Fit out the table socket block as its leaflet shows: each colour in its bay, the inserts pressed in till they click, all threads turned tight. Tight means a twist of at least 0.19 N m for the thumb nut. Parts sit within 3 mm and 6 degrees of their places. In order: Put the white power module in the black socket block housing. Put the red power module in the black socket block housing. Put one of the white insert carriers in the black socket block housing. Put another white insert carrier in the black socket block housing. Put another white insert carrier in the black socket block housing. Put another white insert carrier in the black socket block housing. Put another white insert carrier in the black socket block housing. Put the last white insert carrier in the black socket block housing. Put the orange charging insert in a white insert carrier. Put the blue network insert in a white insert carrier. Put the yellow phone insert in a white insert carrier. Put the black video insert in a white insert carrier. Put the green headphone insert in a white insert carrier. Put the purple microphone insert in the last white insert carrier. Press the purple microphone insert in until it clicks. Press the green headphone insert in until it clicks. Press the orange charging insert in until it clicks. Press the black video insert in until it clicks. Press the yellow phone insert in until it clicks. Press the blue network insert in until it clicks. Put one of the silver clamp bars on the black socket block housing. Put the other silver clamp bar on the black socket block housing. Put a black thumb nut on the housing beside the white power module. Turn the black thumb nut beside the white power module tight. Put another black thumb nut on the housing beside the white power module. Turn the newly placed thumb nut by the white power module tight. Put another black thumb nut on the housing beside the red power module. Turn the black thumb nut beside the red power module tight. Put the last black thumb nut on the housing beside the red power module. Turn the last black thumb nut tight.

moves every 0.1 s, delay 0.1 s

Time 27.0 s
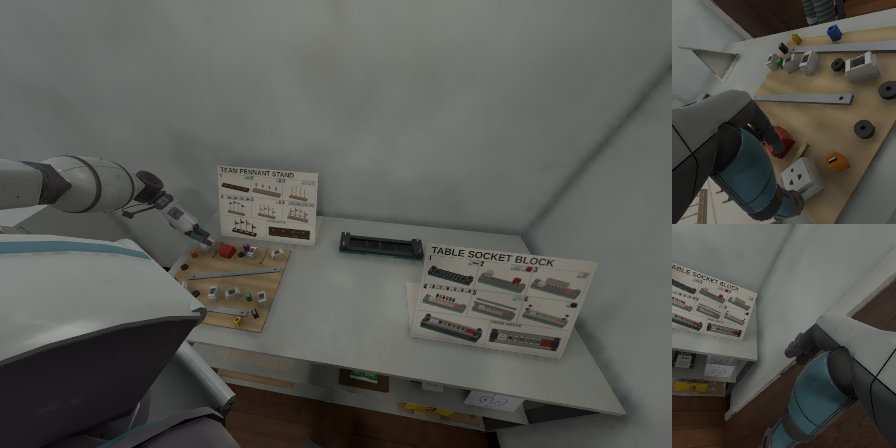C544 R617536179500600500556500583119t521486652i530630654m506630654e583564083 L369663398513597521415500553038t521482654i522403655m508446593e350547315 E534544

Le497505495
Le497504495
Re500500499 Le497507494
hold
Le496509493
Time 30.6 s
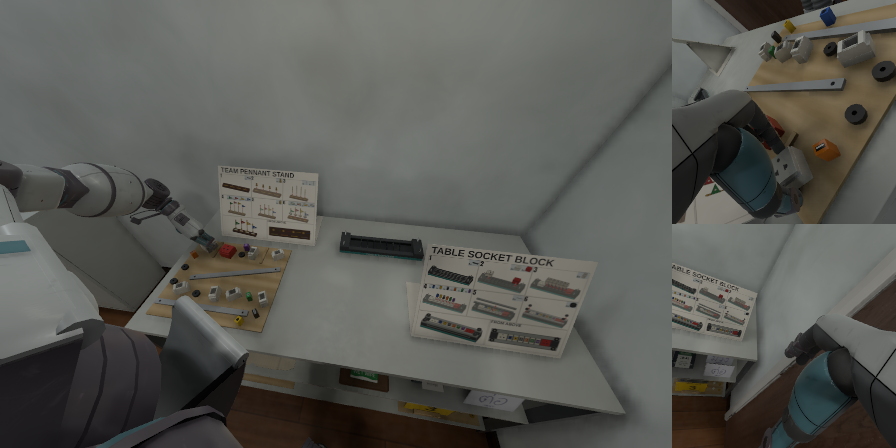C545 R618536180500600500556500583119t521486652i530630654m506630654e584564083 L369672401513597522415499552031t521478654i522407655m508446593e354551320 E534544

Lt500496500i501505500
Lt500495500i500505500
Lt500499500i500501500
Lt501493498i501507498m500500498
Lt501487497i502513497m500501496
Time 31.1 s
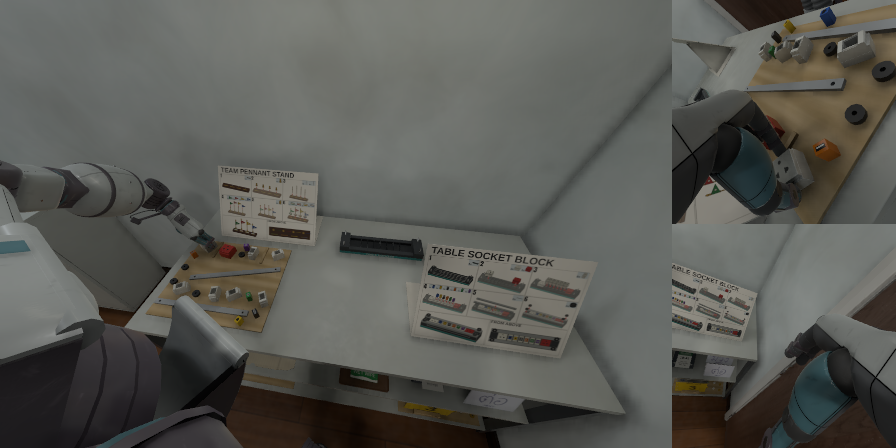C545 R618536180500600500556500583119t521486652i530630654m506630654e584564083 L369672401513597522415499552024t521474654i523412655m508446593e354551320 E534544

Lt501483496i502516496
Lm500500496
L500492500i502516497m500500496
L501480500m500500496
L509467500500497499500m500500496
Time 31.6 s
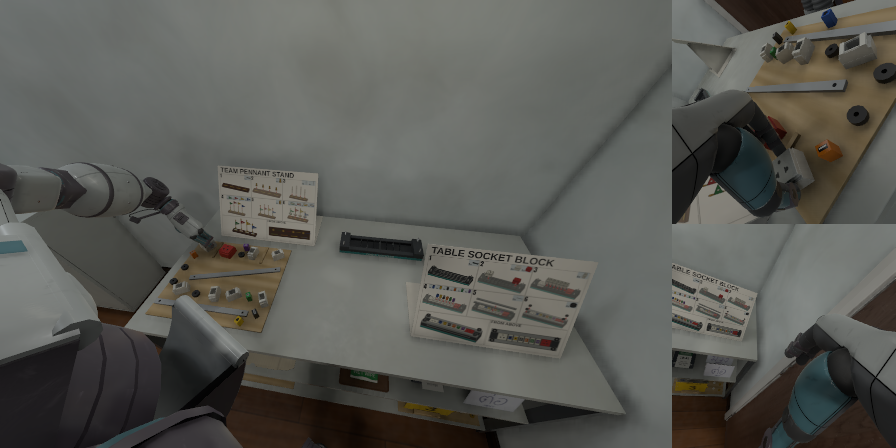C545 R618536180500600500556500583119t521486652i530630654m506630654e584564083 L369670400513597522415499552022t521473653i523413654m508446586e353551319 E534544

Re499500500 L519457499500493499500e480502466
L536460500500487500500m500500496e482500466
L552472501499481501500e486501470
L563482502499477500500m500499497e491500480
L566489501500476499500
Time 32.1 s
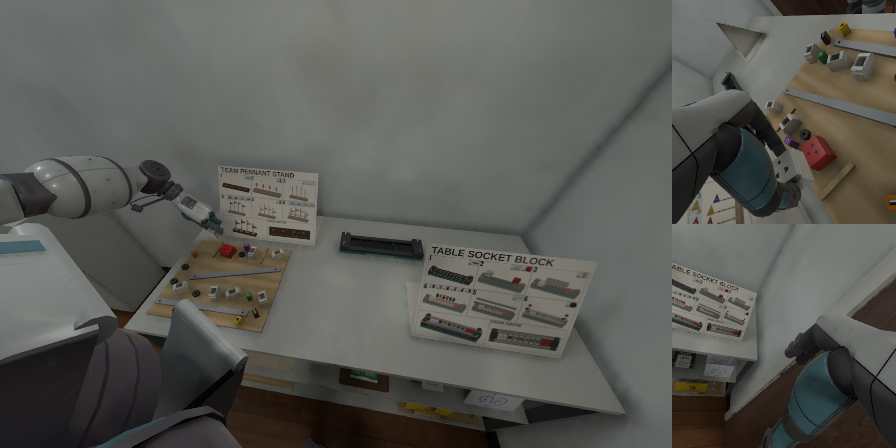C544 R617536179500600500556500583119t521486652i530630654m506630654e583564083 L391650401505597524404498526023t521473653i523413655m509446581e343552300 E534544

L567492500500476499500
L567490501501475499500m500499499
L560493499501478499500
L552494499501481499500
L547495500500483499500
